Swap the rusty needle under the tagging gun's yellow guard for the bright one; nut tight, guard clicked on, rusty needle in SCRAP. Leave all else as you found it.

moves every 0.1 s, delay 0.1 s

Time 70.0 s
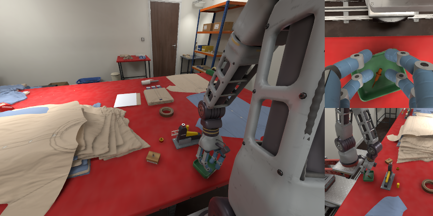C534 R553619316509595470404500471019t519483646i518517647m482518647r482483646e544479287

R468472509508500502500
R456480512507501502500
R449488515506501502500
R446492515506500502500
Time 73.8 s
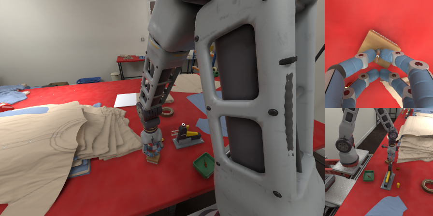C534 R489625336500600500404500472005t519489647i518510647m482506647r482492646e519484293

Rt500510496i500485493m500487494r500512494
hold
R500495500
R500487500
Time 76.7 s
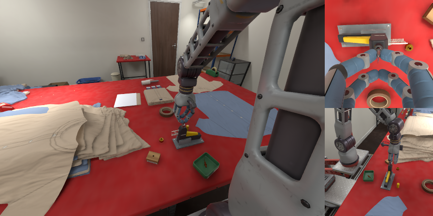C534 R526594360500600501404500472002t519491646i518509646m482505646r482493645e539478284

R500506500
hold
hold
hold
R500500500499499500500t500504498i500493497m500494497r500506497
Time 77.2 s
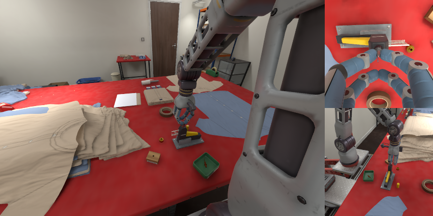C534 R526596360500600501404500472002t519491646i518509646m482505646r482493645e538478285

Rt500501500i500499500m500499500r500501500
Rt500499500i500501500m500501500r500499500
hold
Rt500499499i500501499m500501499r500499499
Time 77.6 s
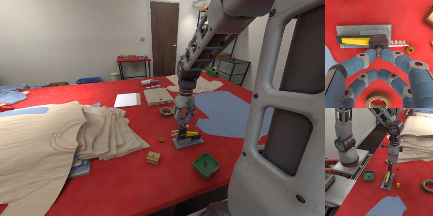C534 R526596360500600500404500471005t519490647i518511647m482506646r482492646e538478285

R500498500
R500487500t500495500i500505500m500505500r500496500
R499475500t500492500i500508500m500511501r500491501
R493467501t500490500i500510500m500514501r500488501
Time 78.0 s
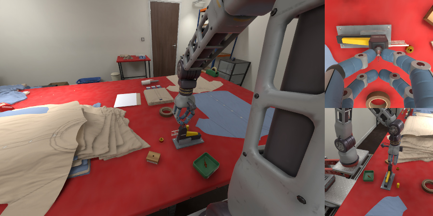C534 R526592360500600500404500471011t519486646i518513646m482509646r482489645e539478282

R484469502t500490500i500511500m500514500r500487501
R469483504m500510500
R457502505
R456524505500500500500
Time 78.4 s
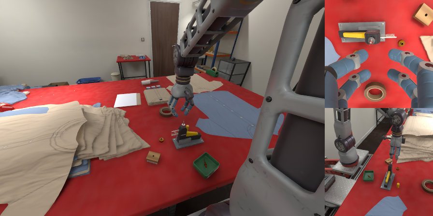C534 R520582361500600500404500471032t519476646i518524646m482523646r482477647e538477280

R464538504
R473549504
R478552503
R483554502
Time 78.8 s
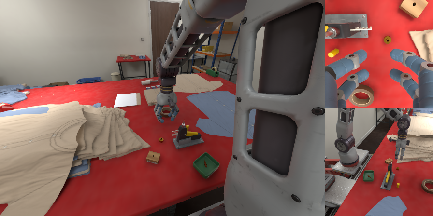C534 R504599363500600500404500472035t519475646i518526646m482525646r482475647e529482294

R486553501
R491545501
R494534500
R498519500
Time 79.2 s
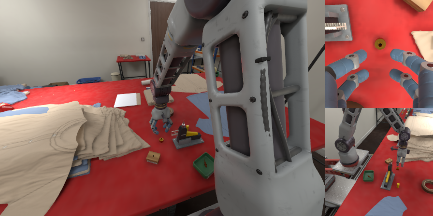C534 R499617363500600500404500472035t519475646i518526646m482525646r482475647e524487303

hold
hold
hold
R500509500
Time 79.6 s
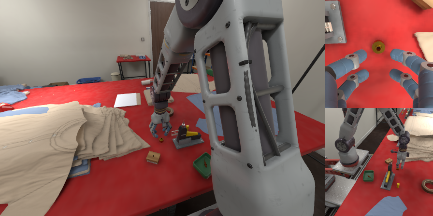C534 R498622364500600500404500472035t519475646i518526646m482525646r482475647e523488306

R501519500
R501524500
R500521500
R500514500
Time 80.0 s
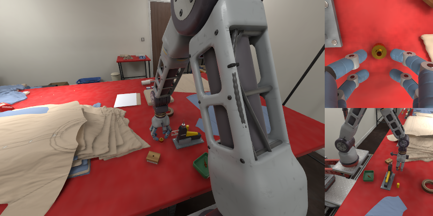C534 R499630364500600500404500472035t519475646i518526646m482525646r482475647e521492312

hold
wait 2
Rt500501500i500499500m500499500r500502500
R499500500t500505500i500495500m500495500r500505500
Rt500508500i500492500m500492500r500509500
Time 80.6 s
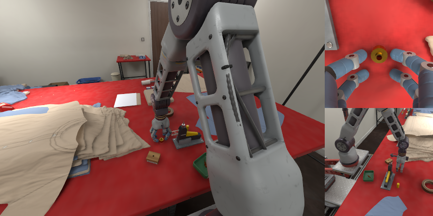C534 R499631364500600500404500472034t519475646i518525646m482525646r482476647e520492313

Rt500510500i500490500m500490500r500505500
Rt500504500i500495500m500495500r500505500
Rt500499500i500501500m500495500r500505500
Rt500506497i500490496m500493497r500509497
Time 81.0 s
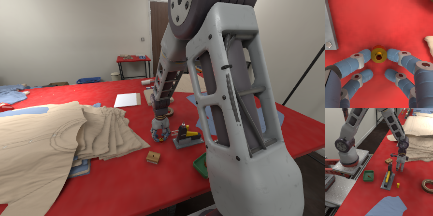C534 R498631364500600500404500472022t519482647i518519647m482516646r482483647e520492313

Rt500514495i500481492m500484493r500516493
R500498500t500519492i500474488m500479489r500521489
R501488500500499500500i500475489m500485492r500515492
R501477500500497500500i500474489r500513494
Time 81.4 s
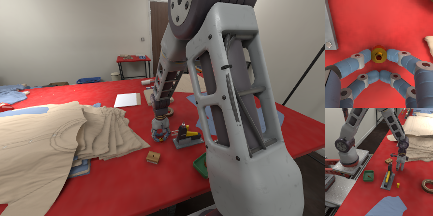C534 R499630364500600500404500472019t519483646i518518646m482506642r482494642e521492311

R504470499500491500500m500488494
R506469498500485500500
R508469498500481500500
R508469498500480499500
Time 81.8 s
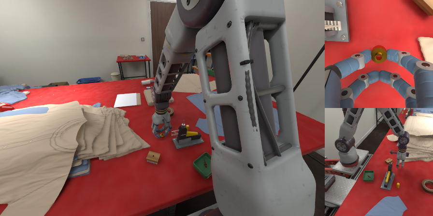C534 R500619363500600500409500458019t519483646i518518646m482506642r482495642e525486303

R509469497500480499500
R509469497499481500500
R510469497499481500500
R511469497500480500500
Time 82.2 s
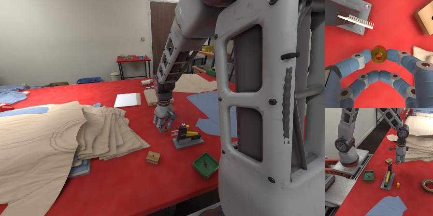C534 R504606362500600500425500434019t519483646i518518646m482506642r482495642e529482294

R511469496500480500500
R512471496500480500500
R514471496500481499500
R516472495500481499500
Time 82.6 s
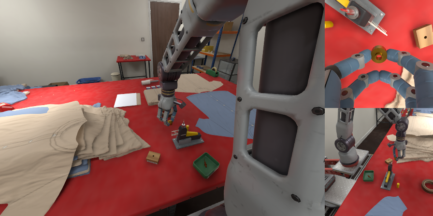C534 R508595361500600500443500418019t519483646i518518646m482506642r482495642e533479287

R517473495499480500500
R520475495499480500500
R523481494500481500500
R525489493500482500500
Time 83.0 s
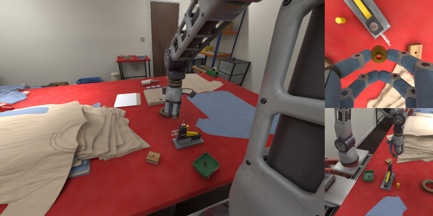C534 R515584359500600500468500405019t519483646i518518646m482506642r482495642e537477279

R519502495500485500500
R511512497500490499500
R504512499500495499500
hold
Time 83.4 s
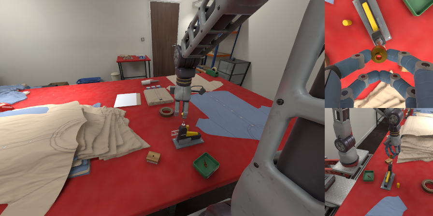C534 R523585356500600500489500401019t519483646i518518646m482506642r482495642e539476276

hold
hold
R501506500
R501512500
R501517500
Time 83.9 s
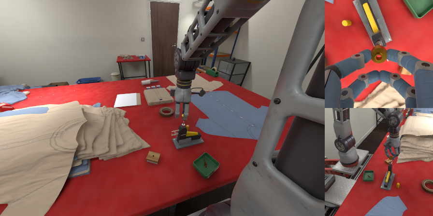C534 R523587357500600500490500401019t519483646i518518646m482506642r482495642e539477277

R500518500
R500518501
R500517500
R500514500
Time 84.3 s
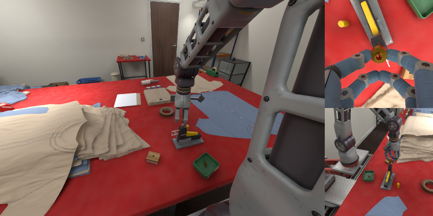C534 R523594357500600500490500401019t519483646i518518646m482506642r482495642e538477282

R500510500
R500505500
hold
hold
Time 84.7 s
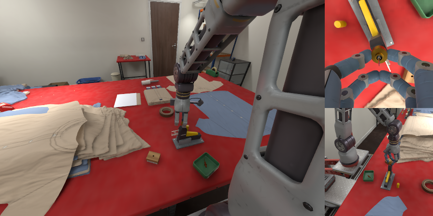C534 R523597357500600500490500401019t519484646i518518646m482506642r482495642e538478283

R500501503500514500500t500520491i500470486m500484492r500516491
R501501505500530500500t500523489i500465482m500479488r500521488
R503502507500545500500t500524488i500464481r500522487
R505501507500555500500m500479487
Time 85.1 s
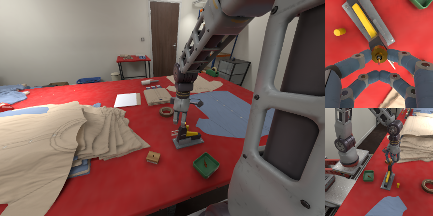C534 R524597358501600500456500410018t519484646i518518646m482505642r482495642e537478285

R507501507501560500500
R508501505501562500500
R509501503501562500500
R509501502500561501500
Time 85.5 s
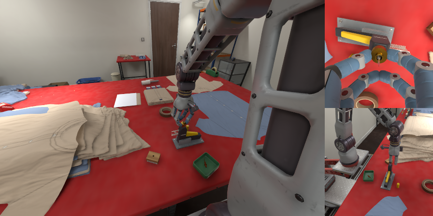C534 R527597360501600500404501474018t519484646i518518646m482505642r482495642e538479286

R509501500500561500500
R509501498500562500500
R508501496501562500500
R507501494501561500500
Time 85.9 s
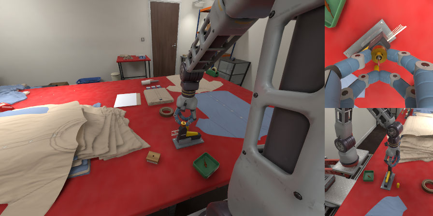C534 R530597360500600500411500546018t519484646i518518646m482505642r482495642e539478286

R505501493501561500500
R504501492500562500500
R502501491500562500500
R500501491500562500500
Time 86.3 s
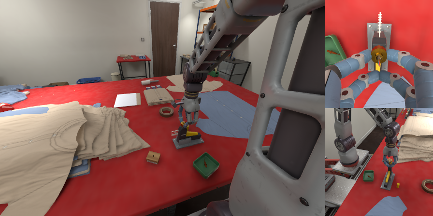C534 R532597357500600500476500597018t519484646i518518646m482505642r482495642e540478283

R498501492501561499500
R496501492500561499500
R494501493500562500500
R493501494500562500500
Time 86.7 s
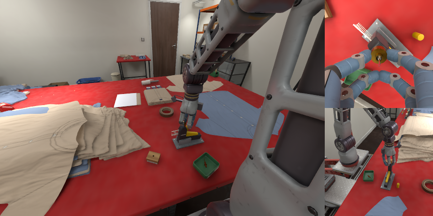C534 R531597353500600500557500582018t518484646i518518646m482505642r482495642e540477280

R491501496501562500500
R491501498501561500500
R490501500500561500500
R490500502500562500500
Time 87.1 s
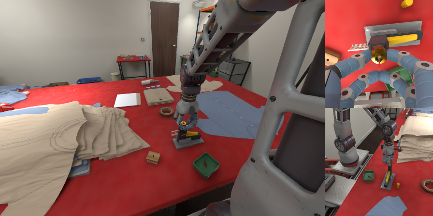C534 R528597351500600500599500511018t518484646i518518646m482505642r482495642e539477278

R491500504500562500500
R492501506500561500500
R493501507500561500500
R494500508500558500500
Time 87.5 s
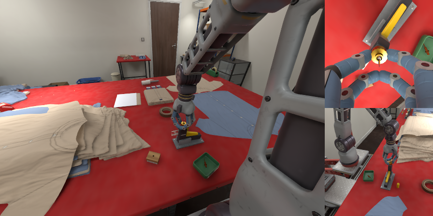C534 R524597353500600500566500425018t518484646i518518646m482505642r482495642e538477280

R497500506500538500500
R499501503500516500500
hold
hold
